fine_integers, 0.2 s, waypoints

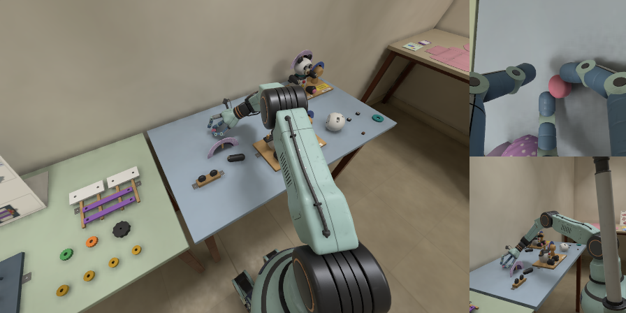R 675 -85 33, 40 68 -61, -30 -53 -79, 27, tips 0 -22 146, 19 11 145, -18 10 146. Base. Head -31 52. Camera 37 171 675, 53 -32 -79, -51 -86 0
67505,-8534,3253,-21719,5830,-2935,2720,0,-2172,14577,1936,1061,14539,-1849,995,14581,0,0,0,-5402,9078

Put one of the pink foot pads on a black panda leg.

66896,-8810,5502,-21862,5467,-3344,2606,0,-2218,14571,1823,1059,14514,-1819,1081,14563,18,1,4,-5391,9078
